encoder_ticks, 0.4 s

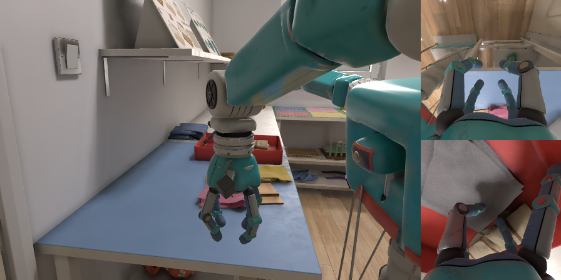R joints 95 81 -118 61 124 -66 81, 496 -611 29, 1 1 -100, -5 -100 -1, 28, tips 0 -21 123, 96 0 109, 0 21 123, -93 0 111. L joints 119 67 -108 116 -68 69 105, 424 224 120, -1 1 -100, 74 67 0, 43, tips 0 29 123, 28 0 123, 0 -28 123, -28 0 123. Torso joints 296. Base. Camera 405 646 371, 12 -96 -24, -99 -13 0
3125,2968,700,2744,3456,1294,2972,28,0,-21,123,96,0,109,0,21,123,-93,0,111,3406,2807,819,3366,1271,2832,3246,43,0,29,123,28,0,123,0,-28,123,-28,0,123,296,0,0,2048

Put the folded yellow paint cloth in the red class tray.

3152,2981,708,2747,3443,1261,2977,28,0,-20,123,96,0,109,0,20,123,-97,0,108,3406,2807,818,3366,1271,2832,3246,44,0,29,123,28,0,123,0,-29,123,-28,0,123,296,0,0,2048
